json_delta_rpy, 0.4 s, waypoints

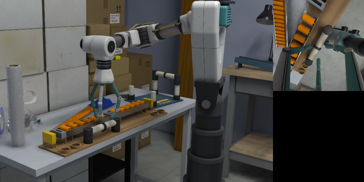R 417 43 843, 0 0 -100, -97 26 0, 60, tips 0 -36 200, 32 18 199, -32 18 200. Base. Camera -218 1335 1307, 35 -91 -24, -93 -36 2

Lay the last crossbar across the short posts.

{"arm": {"position": {"x": -0.6, "y": -0.8, "z": -40.4}, "thumb": {"thumb_x": 0.0, "thumb_y": 0.2, "thumb_z": 0.1}, "index": {"index_x": -0.1, "index_y": 0.1, "index_z": 0.2}, "middle": {"middle_x": -0.2, "middle_y": 0.2, "middle_z": 0.0}}}
